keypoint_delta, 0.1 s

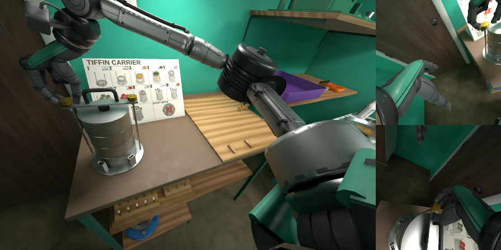R -285 193 304, 0 100 -1, -100 0 -5, 26, tips 15 26 124, 24 68 125, 6 68 125, -10 40 65, -21 39 59. L -412 160 76, 0 100 0, 57 0 -82, 96, tips 15 12 123, 21 -106 124, 4 -106 125, -13 -107 122, -28 -104 102. Base. Head -35 29. Camera 442, 7 62 78, 99 -11 0

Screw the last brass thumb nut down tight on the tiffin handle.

R500501500493499497506499501t500504500i500496500m500498500r500501501l500500500 L500500500 B500500500 E501500
